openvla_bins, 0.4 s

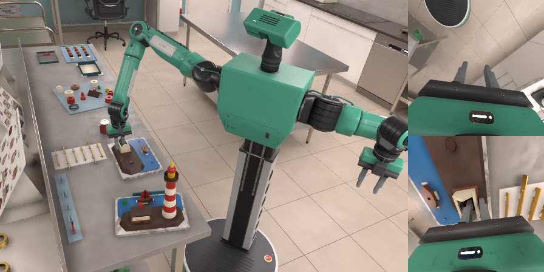R -418 50 1674, -9 82 56, -88 19 -43, 17. L 514 157 1058, -11 81 57, 88 35 -33, 40. Base. Camera 1085, 10 -82 -56

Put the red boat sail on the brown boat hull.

130 108 113 128 128 128 39 128 128 128 128 128 128 93 128 128 128
